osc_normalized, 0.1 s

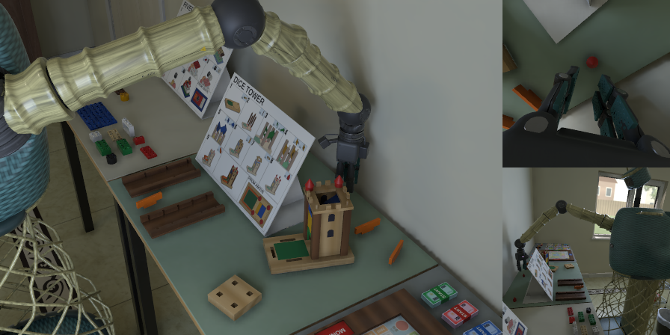R 907 -308 74, -1 0 -100, 78 62 -1, 34. Base. Camera -11 -1412 1140, 40 71 -58, 87 -50 -2

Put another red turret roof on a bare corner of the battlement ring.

[-0.007, 0.011, -0.035, -0.001, 0.007, -0.022, 0.39, 0.000, 0.000, 0.000]
